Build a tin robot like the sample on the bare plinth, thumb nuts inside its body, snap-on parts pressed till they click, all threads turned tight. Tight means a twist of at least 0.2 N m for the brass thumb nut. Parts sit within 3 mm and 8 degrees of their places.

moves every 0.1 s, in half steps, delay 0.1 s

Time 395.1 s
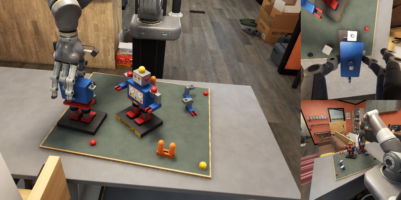C537 R436633449499600498472498404060t500461675i530595676m500544679r470595676e484544535

R500514500
R500514500
R500512500
R500510500
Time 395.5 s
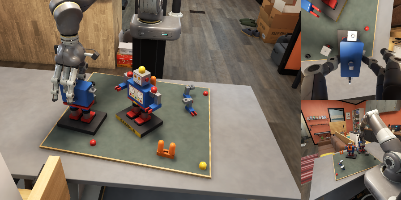C537 R436636449499600496471496404060t500461675i530595676m500544679r470595676e484543535

R500506500
R500504500
hold
R500502500
hold
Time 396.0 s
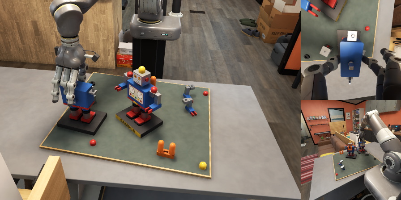C537 R436638449499600496471496404060t500461675i530595676m500544679r470595676e484544535

hold
R500504500
R500508500
R500514500t500528492m500446477
R500518500
R500524500
R500530500
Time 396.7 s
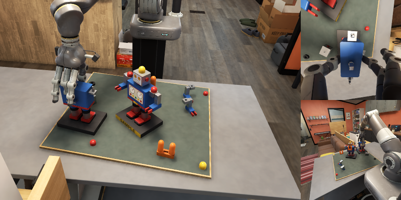C537 R436638449498600496472495404060t500462675i530595676m500544679r470595676e484544535

R500532500t500530490m500447479
R500532500
R500534498
R500532498504500499500
